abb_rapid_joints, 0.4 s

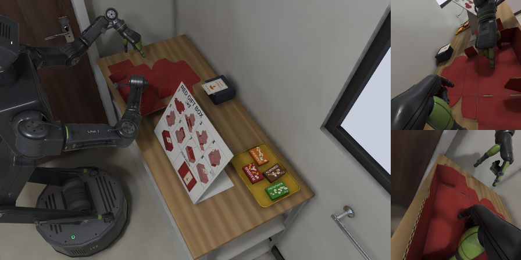R joints 63 3 -77 71 68 -54 -12, 491 143 14, 2 0 -100, 28 96 1, 68, tips 14 -10 124, 14 101 125, 6 44 71, -10 41 62, -21 40 56. L joints 44 34 2 68 65 -95 -58, 559 367 102, 7 -10 -99, -59 80 -12, 72, tips 15 12 123, 15 -106 124, 6 -44 74, -10 -40 66, -21 -39 60. Torso joints 393. Base. Camera 234 -984 1188, 29 54 -79, 90 -44 3
T_ROB_R: MoveAbsJ [63.5,3.5,-77.1,70.7,67.6,-53.7,-12.1], vmax, fine, tool0;
T_ROB_R: g_MoveTo 67.6;
T_ROB_R: Set_thumb [13.8,-10.1,123.6];
T_ROB_R: Set_index [14.1,101.4,124.6];
T_ROB_R: Set_middle [6.2,43.7,70.8];
T_ROB_R: Set_ring [-9.9,40.7,62.3];
T_ROB_R: Set_little [-21.2,39.8,56.4];
T_ROB_L: MoveAbsJ [43.6,33.8,2.4,68.2,64.9,-95.1,-57.5], vmax, fine, tool0;
T_ROB_L: g_MoveTo 72.2;
T_ROB_L: Set_thumb [14.6,12.4,122.5];
T_ROB_L: Set_index [15.4,-105.7,123.6];
T_ROB_L: Set_middle [5.7,-43.9,74.1];
T_ROB_L: Set_ring [-10.2,-39.8,66.0];
T_ROB_L: Set_little [-21.3,-39.1,60.0];
Set_torso [393.4];
Set_base [0.0,0.0,0.0];

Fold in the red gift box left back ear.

T_ROB_R: MoveAbsJ [62.6,3.4,-77.6,70.0,67.5,-53.1,-12.7], vmax, fine, tool0;
T_ROB_R: g_MoveTo 65.1;
T_ROB_R: Set_thumb [14.7,-7.5,124.6];
T_ROB_R: Set_index [15.1,100.7,125.6];
T_ROB_R: Set_middle [6.2,43.7,71.9];
T_ROB_R: Set_ring [-9.9,40.7,63.8];
T_ROB_R: Set_little [-21.4,39.7,58.1];
T_ROB_L: MoveAbsJ [43.7,33.8,2.3,68.1,64.9,-95.1,-57.5], vmax, fine, tool0;
T_ROB_L: g_MoveTo 72.3;
T_ROB_L: Set_thumb [14.7,12.5,122.5];
T_ROB_L: Set_index [15.4,-105.2,123.4];
T_ROB_L: Set_middle [5.7,-43.9,74.0];
T_ROB_L: Set_ring [-10.2,-39.9,65.7];
T_ROB_L: Set_little [-21.1,-39.1,59.7];
Set_base [0.1,-0.2,0.0];
